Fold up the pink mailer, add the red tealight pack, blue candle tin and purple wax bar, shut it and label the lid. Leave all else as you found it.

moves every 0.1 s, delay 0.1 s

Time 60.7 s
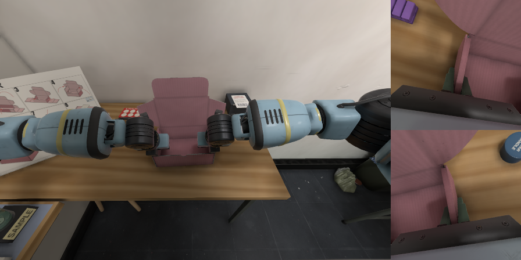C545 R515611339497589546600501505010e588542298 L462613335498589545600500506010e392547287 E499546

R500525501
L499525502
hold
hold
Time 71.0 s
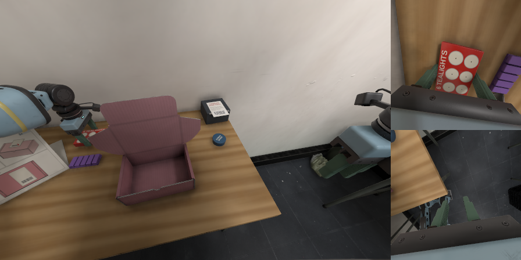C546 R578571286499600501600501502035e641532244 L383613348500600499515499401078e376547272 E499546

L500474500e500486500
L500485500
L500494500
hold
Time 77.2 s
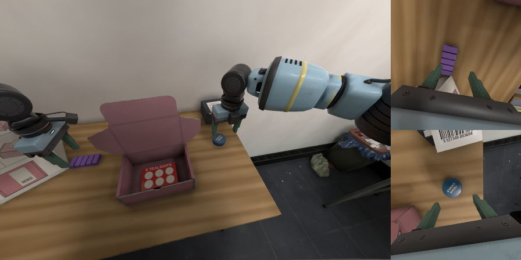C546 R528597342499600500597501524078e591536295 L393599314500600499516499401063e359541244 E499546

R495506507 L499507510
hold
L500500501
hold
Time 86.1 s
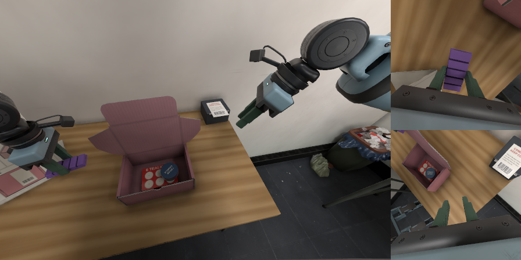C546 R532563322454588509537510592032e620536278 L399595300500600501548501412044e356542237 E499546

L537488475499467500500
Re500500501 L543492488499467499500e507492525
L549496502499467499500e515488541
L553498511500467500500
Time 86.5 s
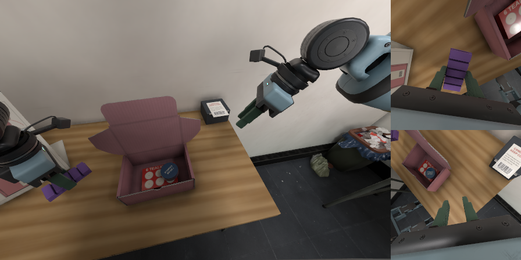C546 R532563322454588509537510592032e620536278 L415590289500600500584500446044e357540239 E499546

L554499515500467500500
L554500516500467499500
L554502516500468499500e538491551
L552506515500471500500e539492546
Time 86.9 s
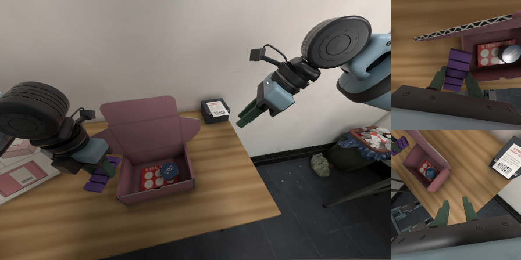C546 R532563322454588509537510592032e620536278 L438589294500600500600500493044e368535263 E499546

L542518512500480499500e533501535
L529531509500491499500
L513537505500497499500
L503534502
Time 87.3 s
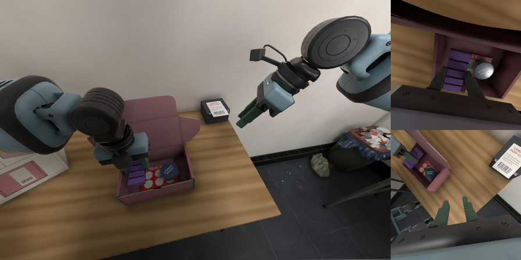C546 R532563322454588509537510592032e620536278 L457597300500600499597501523044e383535279 E499546

L500526500
L500516499
L500507499
hold
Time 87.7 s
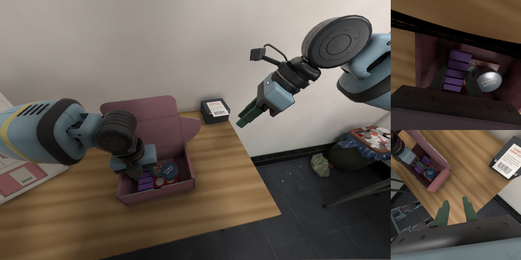C546 R532563322454588509537510592032e620536278 L458608300500600499597500523044e384542281 E499546

hold
L500500500500500500511
hold
hold
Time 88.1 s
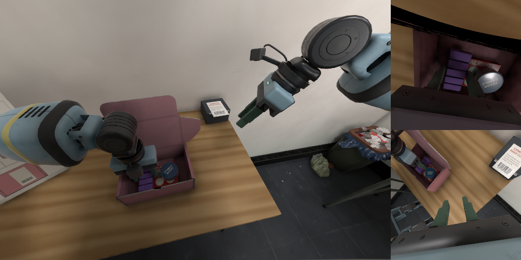C546 R532563322454588509537510592032e620536278 L458609300501600499597500523055e384542281 E499546

hold
L500497500
L500485500
L499471500e500481498
L498458499501502500500e496476495
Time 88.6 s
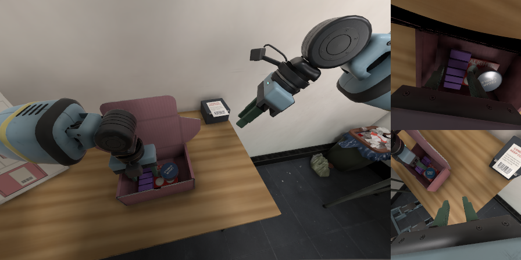C546 R532563322454588509537510592032e620536278 L458606300500600499597500523055e384541280 E499546

Re500500500 L495451497502505499477e492477490
L487457489506515496500
L478468482510526494500
L473476479511530493500
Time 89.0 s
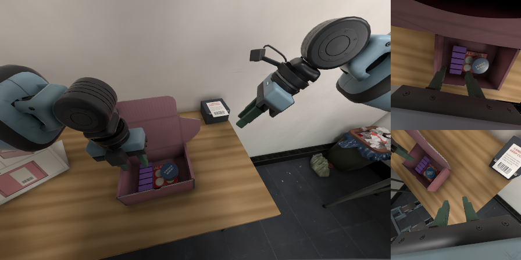C546 R532563322454588509537510592032e620536278 L455587298504600504599496512039e379532275 E499546

R500500500 L473479479511531493500
L474481479511531493500
L475481480512531493500
L474481480511532493500
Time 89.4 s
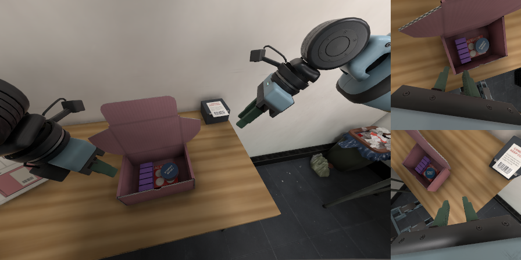C546 R532563322454588509537510592032e620536278 L443577289520597516593487465032e362535252 E499546

L474481480511531493500
L479484483510526494500
L484488486508521495500
L491493493504512497500
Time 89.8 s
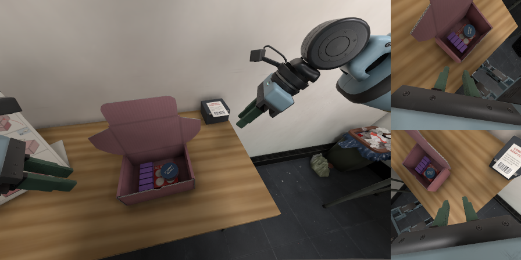C546 R532563322454588509537510592032e620536278 L433569280538590520567488427032e354540224 E499546

L497498498
hold
hold
B499500501
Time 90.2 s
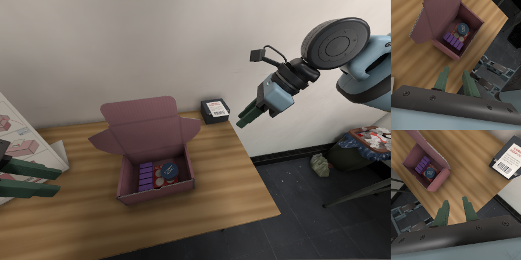C546 R532563322454588509537510592032e620536278 L430567278542589519559489420032e353541218 E499546

B491498508
B478493520
B464489532
B454485541
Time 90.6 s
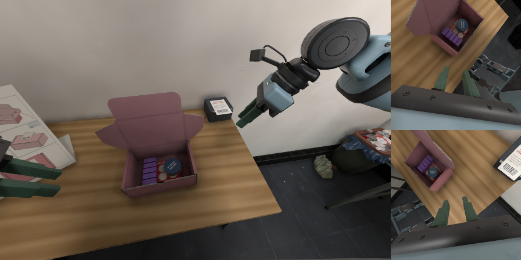C546 R532563322454588509537510592032e621536277 L431568278542589518559489420032e353541221 E499546

B448483546
B448483547
B454485542
B464489534
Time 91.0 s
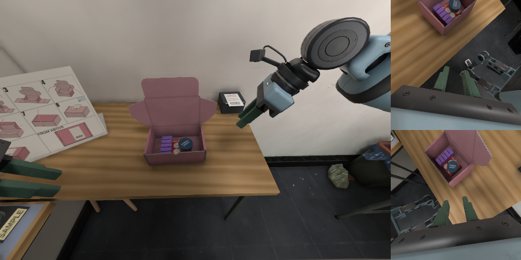C546 R532563322454588509537510592032e620536279 L430567278542589519559489420032e353541224 E499546

B477493522
hold
hold
hold
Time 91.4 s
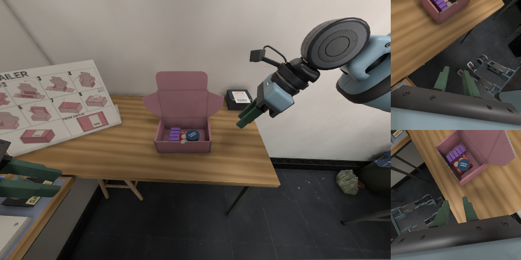C545 R532563322454588509537509592032e620536279 L430567279542589519559490420032e353541219 E499546

hold
hold
hold
hold
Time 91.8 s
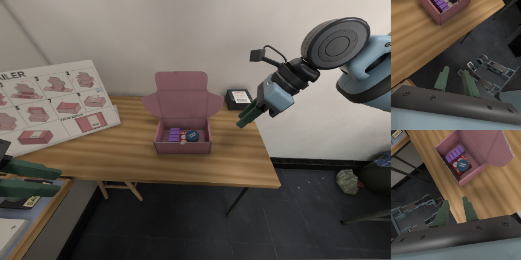C546 R532563322454588509537510592032e620536278 L430567278542589519559489420032e353541218 E499546

R500500503500499500500 L500500503
R502498514501495501500 L502499515501503499500
R504496528503491503500 L504497531501507499500
R506494543504487505500 L505496546502509499500
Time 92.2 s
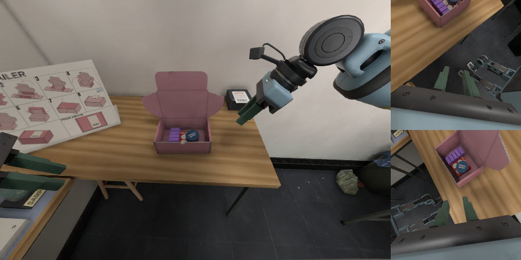C546 R532562326452587508532509594032e619536279 L431567283544588518556489418032e353541221 E499546

R507493552505484505500 L507495555503511498500
R505495553505485505500e472501521 L507495556503511498500
R502497550504487504500e467499521 L506495553502510498500
R498501547504490503500e463498521 L506495552503510498500
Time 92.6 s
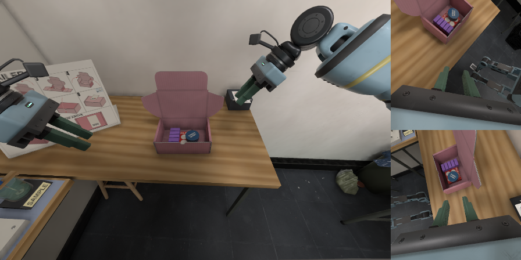C546 R535560348444583502510504599032e610539286 L434565306548587513541491409032e357539241 E499546

R494507544503493502500 L507496553503511498500
R491511533502495501500 L507496555503511498500e524495545
R489514517 L507494558503511498500
R492512505 L507494557504511498500
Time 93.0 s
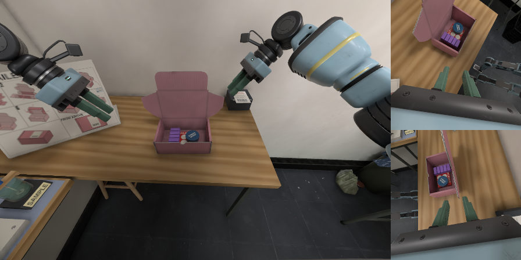C546 R532563364442581498499501600032e593538295 L436563330553585508525493404032e367537260 E499546

L507497554503511498500
L506500550503510499500
L506503544503509499500e541496534
R499500500 L506506539503508499500e541494529
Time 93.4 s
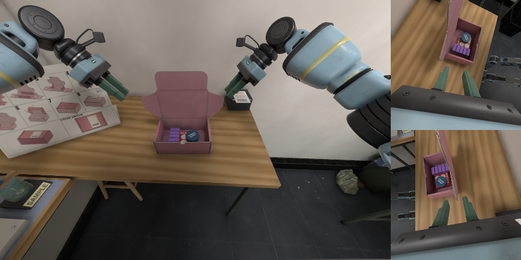C546 R531565364442581499499501600032e591540296 L439563353556583502509496400032e383537279 E499546

L507509529502506499500
L509512515501503500500
L508510505501501500500
L504506501
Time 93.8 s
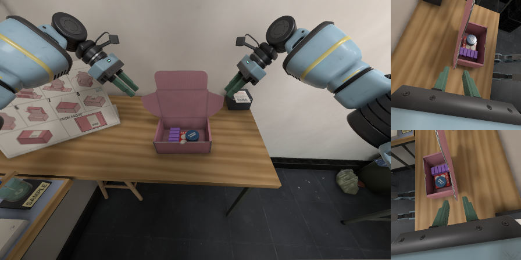C546 R530565364442581499499501600032e590539296 L443567363557582498501498400032e398535289 E499546

hold
hold
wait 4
L500500501
hold
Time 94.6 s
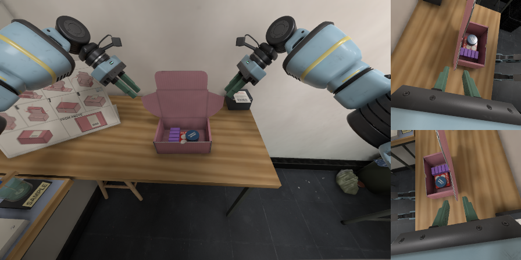C546 R530565364442581499499501600032e590539296 L443568363557582499501498400032e398536289 E499546

hold
hold
R494508500500500500488 L505508500500500500488
R489516499 L511517500
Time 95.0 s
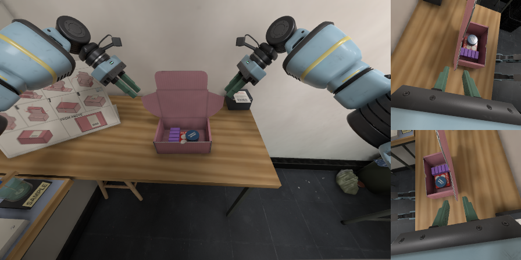C546 R530565364442581499499501600031e590539296 L444568363557582499501498400032e398536290 E499546

R487520499 L513520501
R489517500500501500480 L512516501500500500480
R493510500e499502500 L508510500
hold
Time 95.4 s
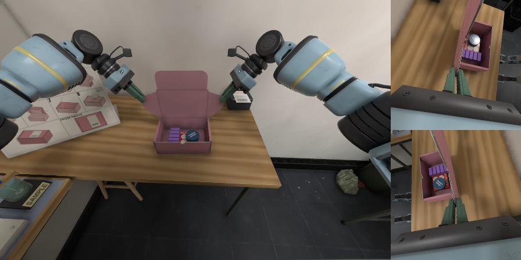C546 R525572364442581499500501600006e589543296 L448575363557582499501498400007e399540290 E499546

hold
R499502499500501500500 L501501499500499500500
R498502495500511500500 L502502495500489500500
R497502490500522500500 L502502491500478500500
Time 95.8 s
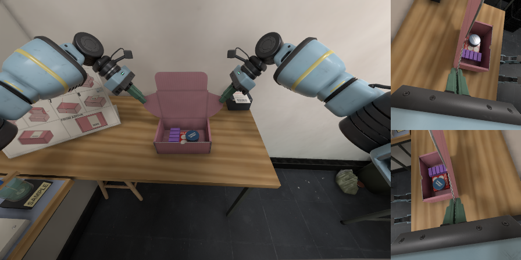C546 R525573364442581501504501600002e590543296 L449576363557582501504499400002e398541290 E499546

R495502486500528500500 L504502487500471500500
R494502486500531500500e528493486 L506502486499468500500e468494476
R492502486499532500500 L508502487499468500500
R491502487499532500500 L509502488499468500500
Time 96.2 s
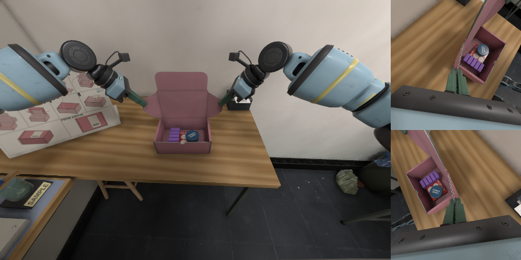C546 R524573359448581526546500589002e603543290 L450576358550582526546500411002e384541280 E499546

R489502489499531500500 L511502489499469500500
R488502490499530500500 L511502490499469500500
R487503491499531500500e484486508 L512502492499469500500
R486503492500531500500 L513503493500469500500e513487510
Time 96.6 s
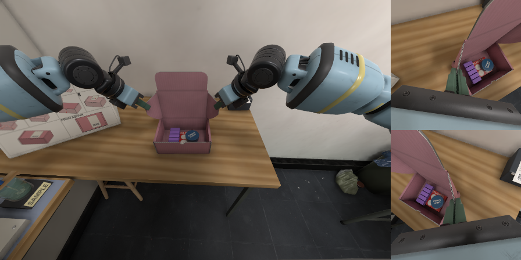C546 R520573354466581547582501557002e605538289 L455576353532582547582500443002e379536276 E499546

R485504493501531500500 L514503493501469499500
R485505493503531501500 L514504493503469499500
R487509490509527502500 L512509491509473499500
R490513487516520502500 L509513488516480498500
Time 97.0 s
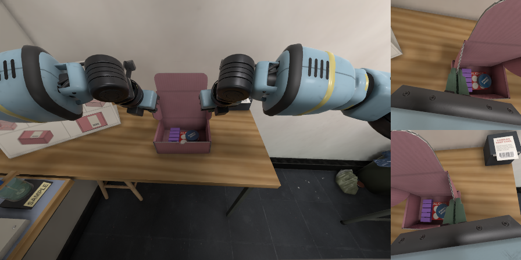C546 R514574350492578562599500513002e594533294 L461577349507578562599501487002e386532281 E499546

R495517486521511502500 L505516486521488498500
R498519486524504501500e492516504 L502519486524495499500e499521502
R500521487526501500500e492519504 L500521487526499499500e500525501
R500522488526500500500e488524504 L499522489526500500500
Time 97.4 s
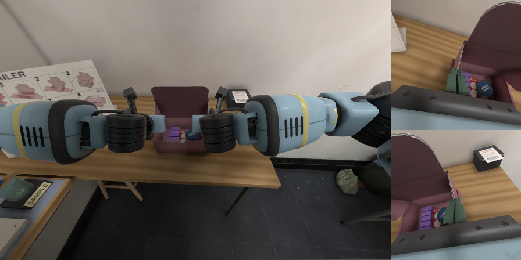C546 R512581344501551586600501499002e587538297 L463583343499552585600500502002e389538284 E499546

R500520490523500500500e487523504 L500519491523500500500
R500516493519500500500 L500516493519500500500
R500511495512500500500 L500510495512500500500
R500504498505500500500 L500504498505500500500
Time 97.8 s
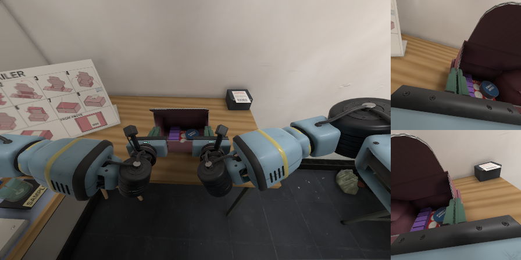C546 R512588340501523597600501499002e582548298 L463590339499524597600499501002e391551285 E499546

hold
hold
R500500500500500500512
hold
hold
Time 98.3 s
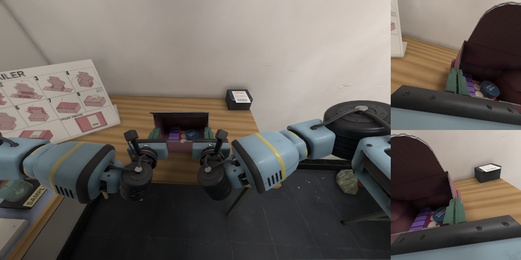C546 R512589340501519598600501499007e581549298 L463591338499520598600499501002e391553285 E499546

hold
R500499496
R501496483499499500500
R502491473497496497526e504492499
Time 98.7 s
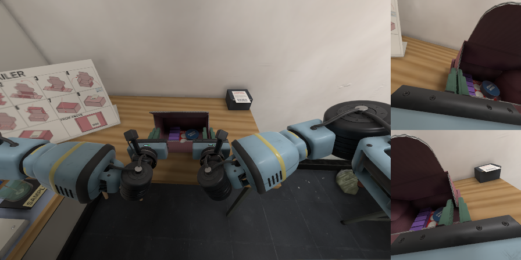C546 R512589340501519598600501499014e581549298 L463591338499520598600499501002e391553285 E499546

R507484478491487491500e526469494
R512479488486479485500e547453484
R514478492484476483500e555448474 Le501500500
R513478494483476483500e552447467
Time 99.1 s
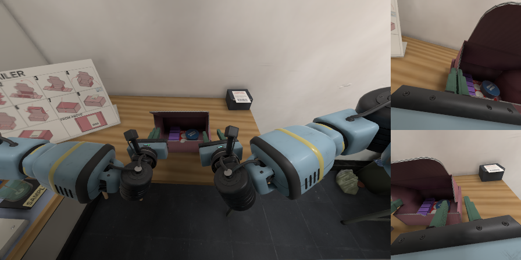C546 R514584330489528595599492513039e592538295 L463591338499520598600500501002e392553285 E499546

R510478495483476483500e543451464
R507477497484476484532e530455465
R503479501485479486500e516462473
R499481505487482488500e505477485
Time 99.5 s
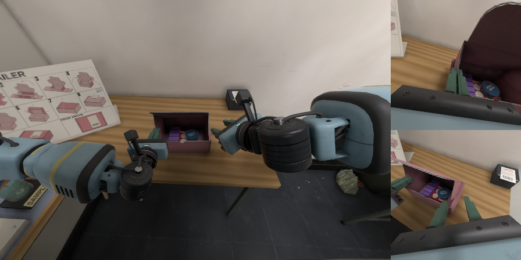C546 R519573328466559574579475556045e610517281 L463591339499520598600499501002e391553285 E499546

R495482507488482488500e498490496
R493481509487482488500e489493504
R490480510487482487500e484497511
R486480511487480486500e475502519
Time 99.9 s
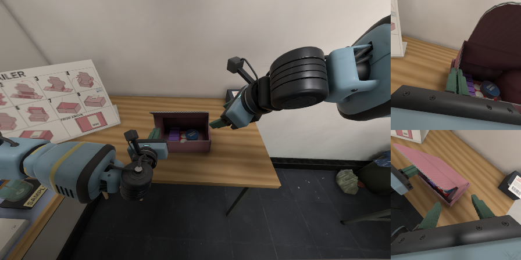C546 R517564331462577550556476579072e610510277 L463591339499520598600499501002e391553285 E499546

R482482513486478485500
R474485515486479486500
R463493517488482488500
R457501517490485490500
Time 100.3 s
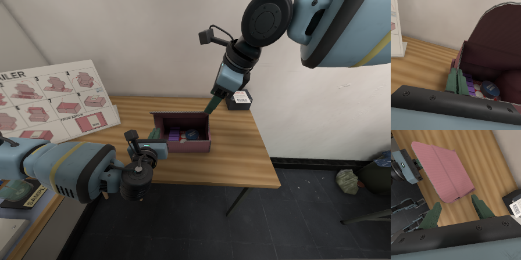C546 R509555337469592522524486596072e593510287 L463591339499520598600500502002e391553285 E499546

R457505515492489492500e431507516
R459507514494491493500e433508508
R464512508496492495500e444511504
R478522493498496497500
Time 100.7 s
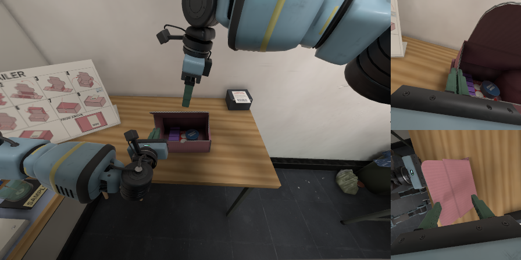C546 R491557343479598503504498600072e562513295 L463591339499520598600500501002e392553285 E499546

R492530483502499499500
R500533485508500500500
R501533491514500500500 L501499500
R500525498518500500500e517492497
